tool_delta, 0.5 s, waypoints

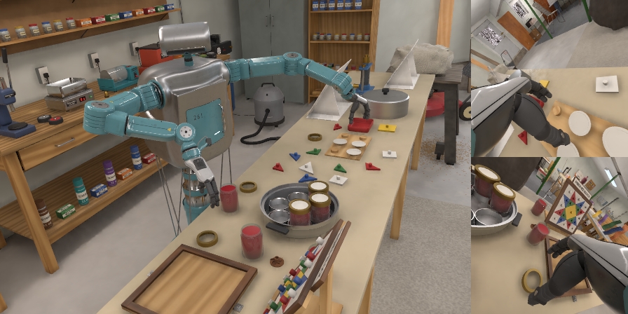R -147 668 1080, 0 100 0, 48 1 -88, 88, tips 15 -5 125, 24 98 125, 6 99 126. L 531 668 1680, 0 100 -1, -87 0 -50, 80, tips 15 1 124, 24 -94 126, 7 -95 126. Base. Camera 818, -4 44 90, 100 8 0

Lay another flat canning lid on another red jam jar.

R500500500500500500501t500500500i500500500m500500500 L496497590500500498501t500500500i500500500m500501500 B500500500
